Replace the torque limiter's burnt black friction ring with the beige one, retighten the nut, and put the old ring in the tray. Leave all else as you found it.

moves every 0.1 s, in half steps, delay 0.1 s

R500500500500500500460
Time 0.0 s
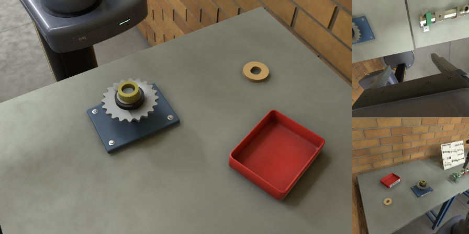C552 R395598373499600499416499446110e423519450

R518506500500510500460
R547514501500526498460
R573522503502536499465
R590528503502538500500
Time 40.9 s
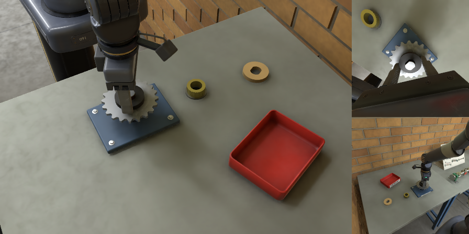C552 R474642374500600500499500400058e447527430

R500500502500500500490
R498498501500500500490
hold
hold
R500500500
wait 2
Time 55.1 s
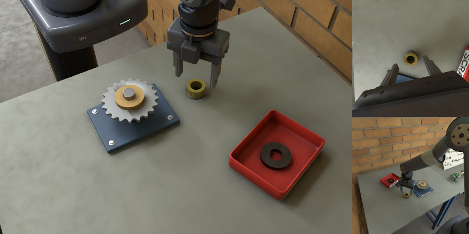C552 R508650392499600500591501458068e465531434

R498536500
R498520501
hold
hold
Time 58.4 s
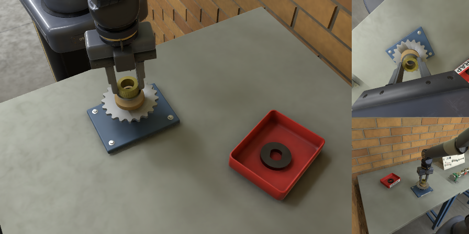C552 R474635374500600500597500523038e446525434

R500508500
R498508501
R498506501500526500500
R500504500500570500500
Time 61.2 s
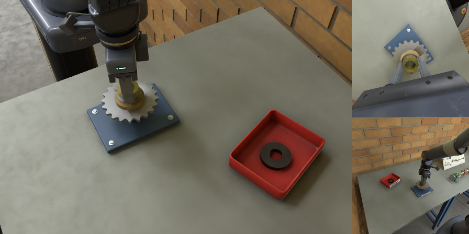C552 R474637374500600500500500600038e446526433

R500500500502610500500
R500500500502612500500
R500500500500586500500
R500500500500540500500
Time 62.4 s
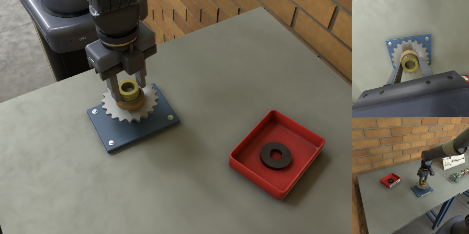C552 R474637374500600500579500561045e446526433

R498498501500412500500
R500498502500394498500
R500500502500390498500
R498500500500388498500
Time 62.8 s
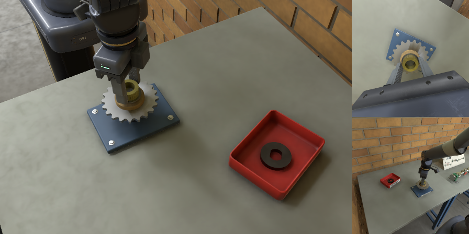C552 R474637374500600500526500597045e446526433

R498498500500390500500
R500498500500390500500
R500498502500390498500
R498500501500388498500
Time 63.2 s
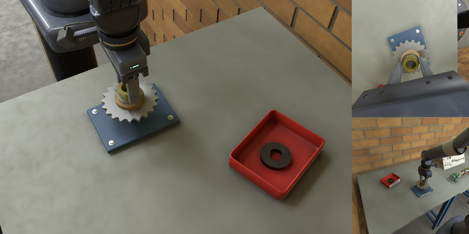C552 R474637374500600500445500584045e446526433

R498500501500390498500
R500500502500390498500
R500498500500390498500
R498498500500388500500
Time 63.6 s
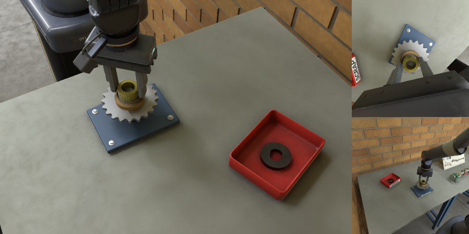C552 R474637374500600500401500516045e446526433

R498498500498388500500
R500500502500388498500
R500500502500390498500
R498500500500388500500
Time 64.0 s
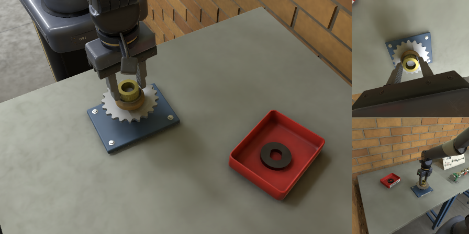C552 R474637374500600500422500437045e446526433

R498498500500392500500
R500498502500390498500
R500498502500388498500
R498498501498388500500
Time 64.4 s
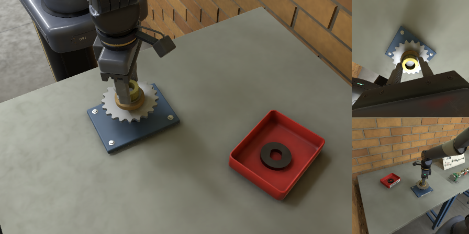C552 R474637374500600500495500400045e446526433

R498500500498390500500
R500500500500390498500
R500498500500392498500
R498498501500392500500
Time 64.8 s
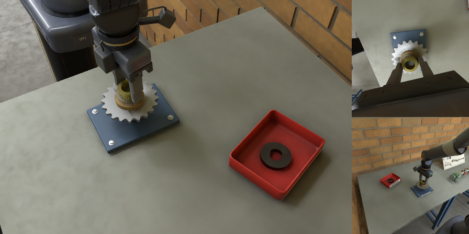C552 R474637374500600500570500429045e446526433

R498498501500396500500
R500500502500434500500
hold
R498500500500496500500
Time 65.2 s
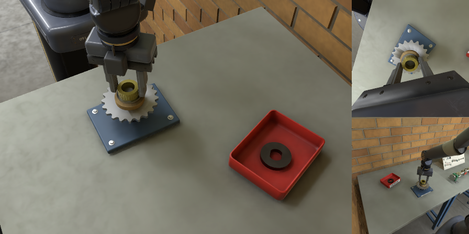C552 R474637374500600500598500481045e446526433

R498498500500500498460
R500498500500500498460
R500498502500500500460
R500500500500500500490
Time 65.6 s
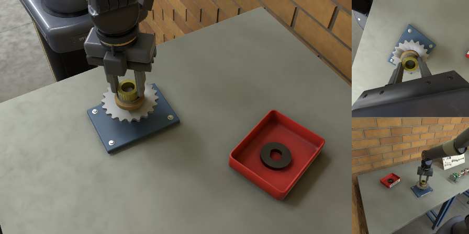C552 R474637374500600500598500481040e446526433

R500500500500508500490
R500500500500548502490
R500500500500588502500
R500500500500608502500
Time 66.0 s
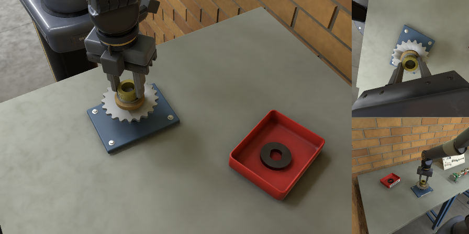C552 R474637374500600500591500459039e446526433

R500500500500612502500
R500500500500610502500
R502500500500614502500
R502500500502614500500
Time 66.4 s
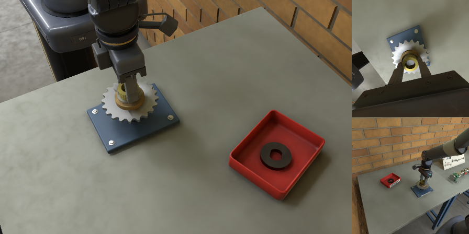C552 R474637374500600499531500405039e446526433

R502500500502610500500
R502500500500612500500
R502500499500614500500
R500500498500614500500
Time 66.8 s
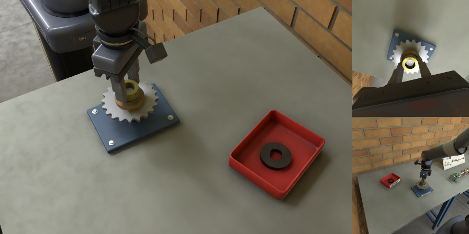C552 R474637374500600500451500413039e446526433

R500500498500614500500
R500500498500612500500
R500500498500612502500
R500500498500612502500
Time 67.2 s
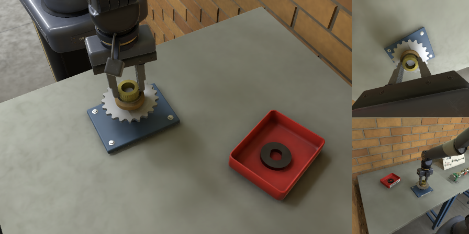C552 R474637374500600500402500479039e446526433

R500500498500612502500
R500500498498612501500
R500500498500612502500
R499500498500612502500
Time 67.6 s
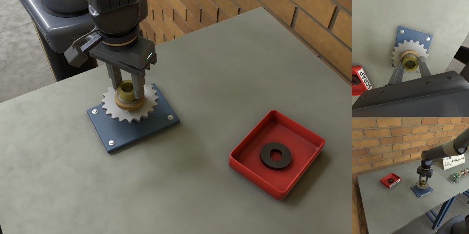C552 R474637374500600500418500558039e446526433

R499500498500614502500
R498500500500612502500
R498500500500612502500
R498500500501612502500
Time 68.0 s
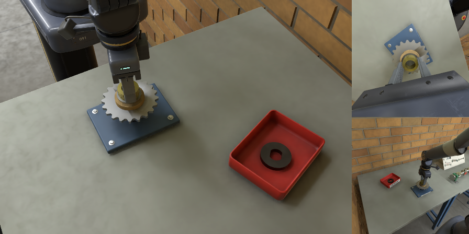C552 R474637374500600500489500599039e446526433

R498500500501612502500
R498500500500610502500
R498500500500604500500
R500498500500564500500
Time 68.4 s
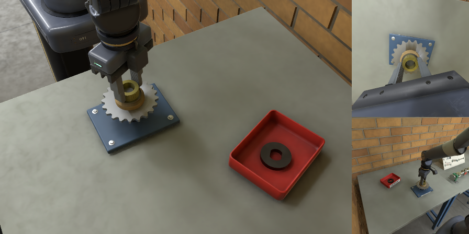C552 R474637374500600500566500575039e446526433

hold
hold
R500498500500500500500
R500498500500500500515
R500498500500500500506
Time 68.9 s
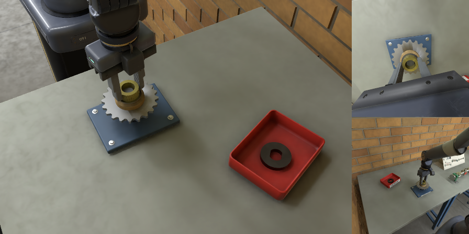C552 R474637374500600500579500561039e446526433

hold
R498500501
R498500501500492500500
R498500501500454500500
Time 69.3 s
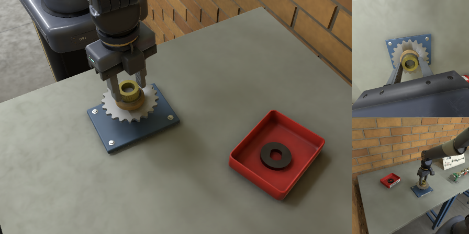C552 R474637374500600500579500561045e446526433

R498500501500412500500
R500500502500392498500
R500498500500392498500
R498498500500390498500
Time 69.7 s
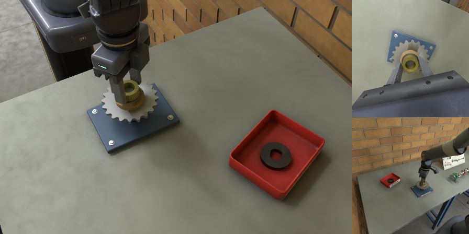C552 R474638374500600500535500594045e446526433

R498500501500390498500
R498500501500388498500
R500498500500390498500
R500498500498390500500
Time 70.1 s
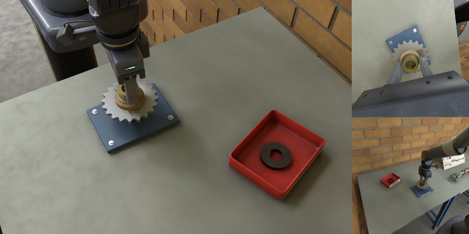C552 R474638374500600500455500589045e446526433

R500500502498390500500
R498500501500388498500
R498500500502390499500
R498498500500388500500
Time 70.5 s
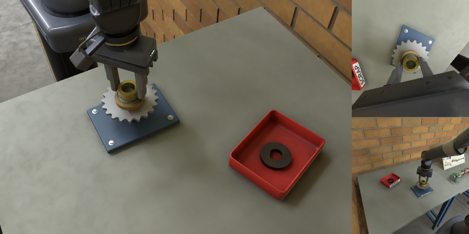C552 R474638374500600500404500526045e446526433

R500498502500388500500
R500498502500390498500
R500500500500390498500
R498500500500390498500
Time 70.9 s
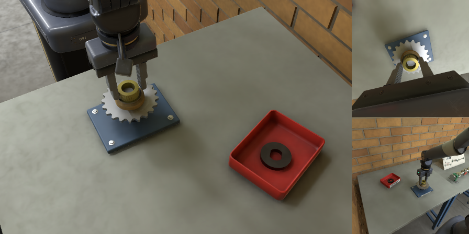C552 R474637374500600500416500445045e446526433

R498500501500390500500
R498498501498390500500
R500498500499390498500
R500500500500388498500
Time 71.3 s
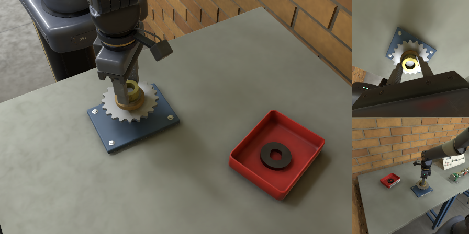C552 R474637374500600500484500401045e446526433

R498500501500390500500
R498498501500388500500
R500498502500398498500
R500500500500436498500
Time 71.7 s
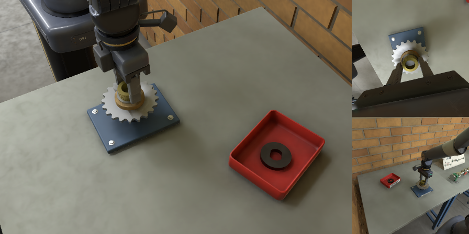C552 R474637374500600500563500422045e446526433

R498500500500476500500
hold
R500498502500500500460
R500498502500502500460
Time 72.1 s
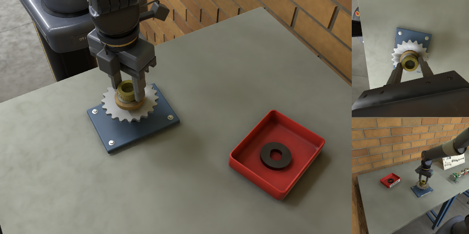C552 R474637374500600500583500443045e446526433

R500500500498502500461
hold
R500500500500508500500
R500500500500546500500
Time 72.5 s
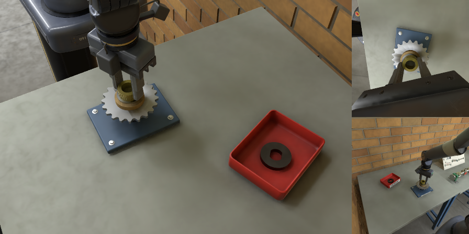C552 R474637374500600500582500443038e446526433

R500500500500588500500
R500500500500608500500
R500500500500612502500
R500500500500612502500
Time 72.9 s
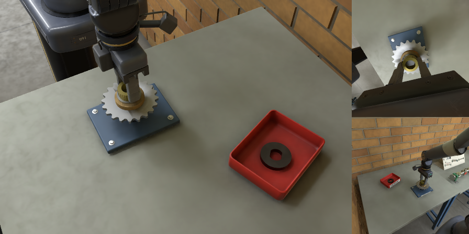C552 R474638374500600500541500409038e446526433

R500500500500612500500
R500500500500612500500
R500500500500612502500
R500500500500612502500
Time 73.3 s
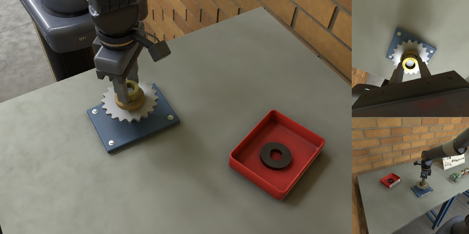C552 R474638374500600500460500408038e446526433

R500500500500612502500
R500500500500612502500
R500500500500610502500
R500500500500610502500
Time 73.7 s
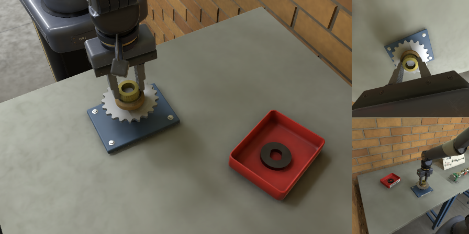C552 R474638374500600500405500469038e446526433

R500500500500612502500
R500500500500610502500
R500500500500610502500
R500500500501612502500
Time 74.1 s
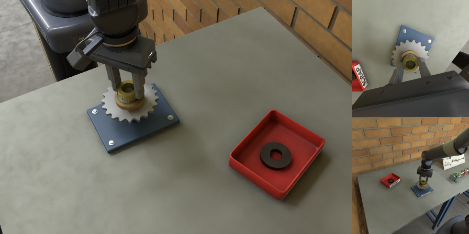C552 R474638374501600500413501549038e446526433

R500500500501610502500
R500500500501610502500
R500500500501612502500
R500500500501612502500
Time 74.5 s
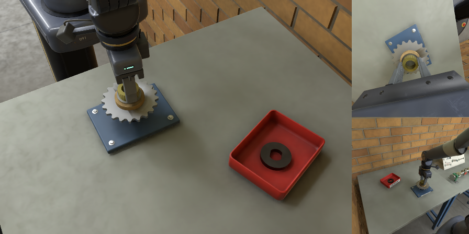C552 R474638374500600500478501598038e446526433

R500500500502610500500
R500500500500612500500
R500500500500602500500
R500498500500564500500
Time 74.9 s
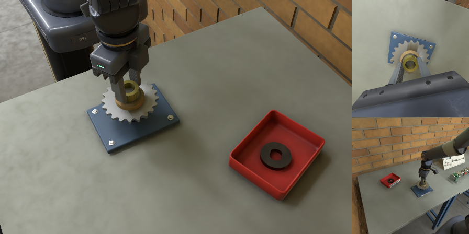C552 R474638374500600500559500581038e446526433

hold
R500498500500504500500
hold
R500498500500500500514
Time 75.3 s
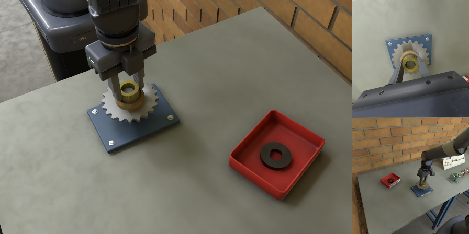C552 R474638374500600500579500561038e446526433

R500498500500500500507
hold
hold
R498500501500492500500
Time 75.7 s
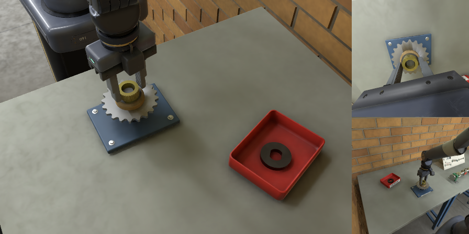C552 R474638374500600500579500561045e446526433

R498500501500452500500
R498500500500412500500
R500500500500394498500
R500500502500388498500
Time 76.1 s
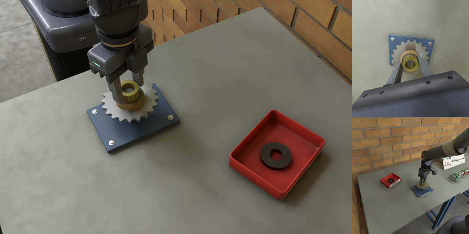C552 R474638374500600500555500584045e446526433

R498498501500388500500
R498498500500390500500
R500498500500390498500
R500500502500388498500
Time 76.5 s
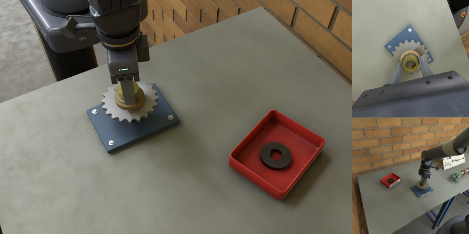C552 R474638374500600500474500597045e446526433

R498500501500390498500
R498500500500392498500
R498498500500388500500
R500498502500388500500
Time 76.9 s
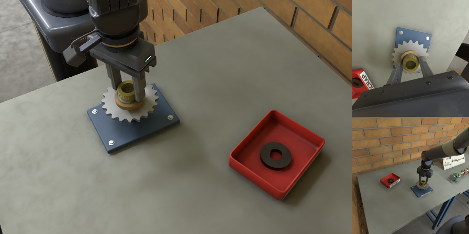C552 R474638374500600500411500546045e446526433

R500498502500392498500
R498500500500392498500
R498500500500390498500
R500500502500388500500
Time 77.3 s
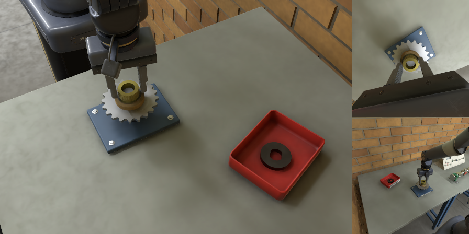C552 R474638374500600500406500465045e446526433

R500498502498390500500
R500498500500390498500
R498500500500388498500
R498500500500388498500
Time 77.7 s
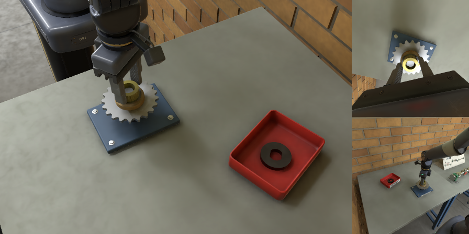C552 R474638374500600500463500407045e446526433

R498498501500390500500
R500498502498390500500
R500500502499390498500
R498500501500396498500
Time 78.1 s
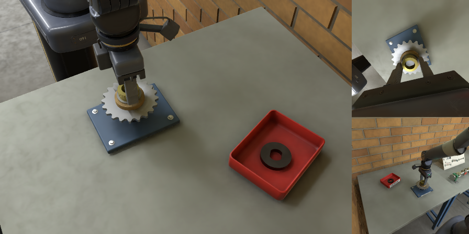C552 R474638374500600500545500410045e446526433

R498500500500436500500
R500498500500478500500
hold
R498498501500500500460
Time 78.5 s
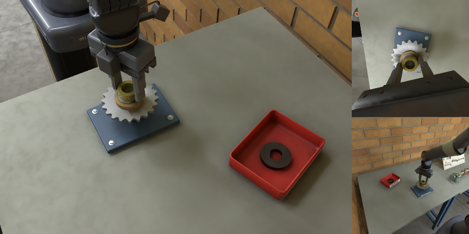C552 R474638374500600500582500443045e446526433

R498500501500502500460
R500500500500502500460
R500500500500500500490
R500500500500508500490
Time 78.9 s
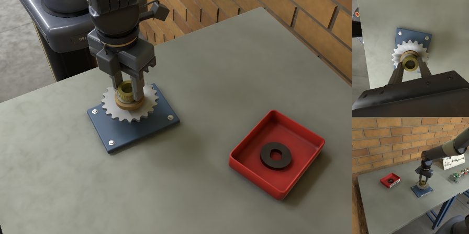C552 R474638374500600500582500443040e446526433

R500500500500546500490
R500500500500588500500
R500500500500606502500
R500500500500612502500
